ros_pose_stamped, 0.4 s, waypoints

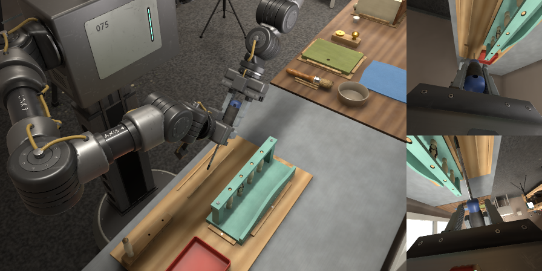R 430 57 234, -9 69 -71, -99 -13 0, 47. L 427 82 256, 9 -66 -74, 99 13 0, 33. Base. Camera 860 -433 925, -49 47 -74, 71 71 -2
right_pose: {position: {x: 0.4295, y: 0.0567, z: 0.2341}, orientation: {x: -0.696, y: 0.610, z: 0.285, w: 0.250}}
right_gripper: {position: 0.0473}
left_pose: {position: {x: 0.4274, y: 0.0819, z: 0.2558}, orientation: {x: 0.615, y: 0.702, z: -0.236, w: 0.272}}
left_gripper: {position: 0.0328}
base: {forward: 0.0000, left: 0.0000, turn_left: 0.000}

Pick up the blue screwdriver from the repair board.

right_pose: {position: {x: 0.4292, y: 0.0563, z: 0.2340}, orientation: {x: -0.697, y: 0.609, z: 0.285, w: 0.250}}
right_gripper: {position: 0.0872}
left_pose: {position: {x: 0.4270, y: 0.0817, z: 0.2561}, orientation: {x: 0.615, y: 0.702, z: -0.236, w: 0.272}}
left_gripper: {position: 0.0000}
